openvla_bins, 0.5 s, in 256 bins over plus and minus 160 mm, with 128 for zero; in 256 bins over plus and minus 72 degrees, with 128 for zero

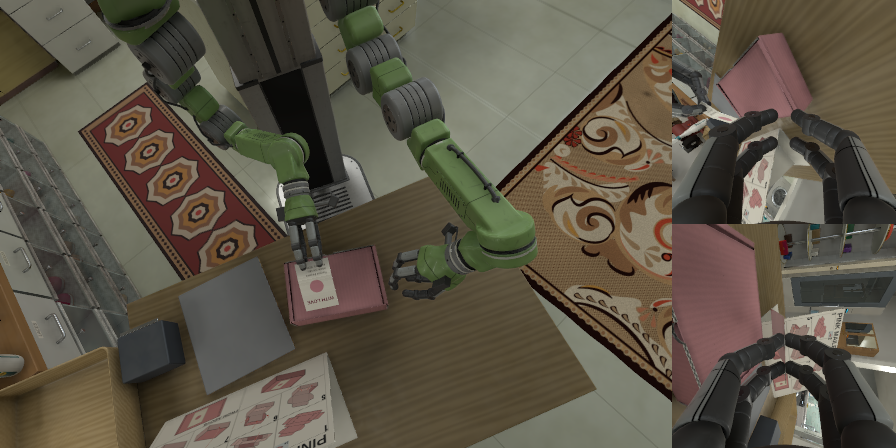R -56 85 769, 21 98 -7, -7 -5 -100, 0, tips 19 -5 146, 18 7 146, -18 7 146, -18 -5 145. L 143 121 729, -47 40 79, 83 50 25, 13, tips 19 15 147, 18 -15 147, -18 -15 147, -18 15 147. Base. Camera 1771, -13 -37 -92

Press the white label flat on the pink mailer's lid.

138 128 145 125 129 129 0 128 128 128 128 128 128 128 128 128 128 128 128 93 138 132 128 128 128 28 128 128 128 128 128 128 128 128 128 128 128 128 128 128 128
